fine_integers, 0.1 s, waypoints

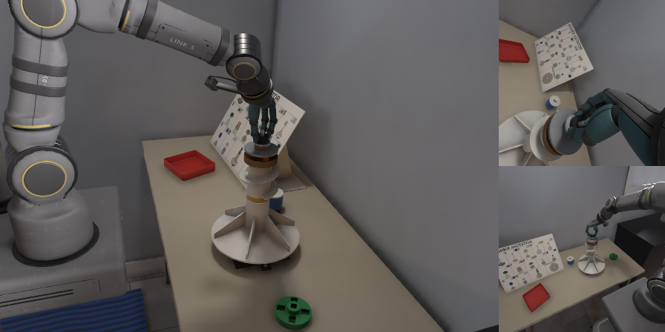R 485 78 306, -1 -1 -100, 76 65 -1, 20, tips 14 22 104, 17 54 105, 4 56 105. Base. Camera 193 -679 657, 30 83 -47, 95 -31 5
48457,7781,30575,13119,28543,-204,2006,1411,2224,10398,1747,5381,10466,388,5599,10517,0,0,0

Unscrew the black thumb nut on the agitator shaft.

48552,7443,30684,17,31402,-34,548,1138,3745,9888,1684,4302,10098,383,4936,10274,70,-38,-1
